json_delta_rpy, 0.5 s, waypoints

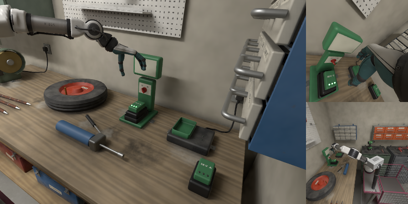R 931 -225 299, 13 -25 -96, 72 -64 26, 83, tips 15 -2 124, 21 96 126, 4 96 125, -13 96 122. Camera 278 -669 549, 79 39 -47, 48 -88 7

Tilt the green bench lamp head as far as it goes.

{"arm": {"position": {"x": 18.7, "y": 1.5, "z": 61.4}, "rotation": {"roll": -7.7, "pitch": 5.2, "yaw": 18.3}, "thumb": {"thumb_x": 0.3, "thumb_y": -0.3, "thumb_z": 0.0}, "index": {"index_x": -0.1, "index_y": 0.1, "index_z": 0.0}, "ring": {"ring_x": 0.0, "ring_y": 0.1, "ring_z": 0.0}}}
